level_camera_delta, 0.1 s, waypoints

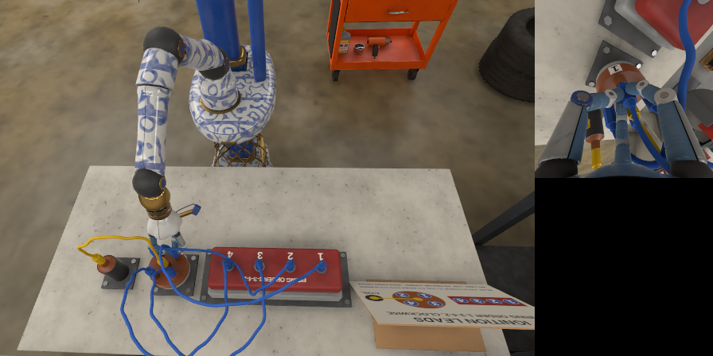R -297 866 298, 1 94 -33, -3 -33 -94, 10, tips 0 -8 142, 15 3 145, -15 4 145. Base. Camera 1014, -3 85 52, 100 3 0

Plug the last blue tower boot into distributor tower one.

R501498500500500500503t500513492i470487479m530487479 B500500500
